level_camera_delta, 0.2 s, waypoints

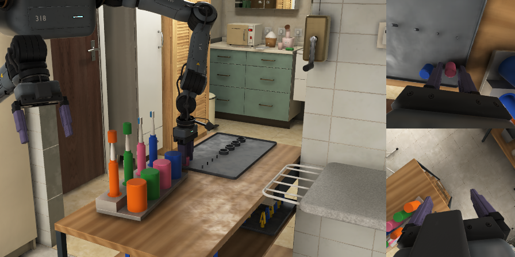R -338 325 1016, 25 89 -38, -80 -3 -60, 94. L -22 589 1569, 0 100 0, -48 0 -88, 38. Camera 619, 0 29 96, 100 -1 0

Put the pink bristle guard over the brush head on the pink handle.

R500500500 L500500500500500500485
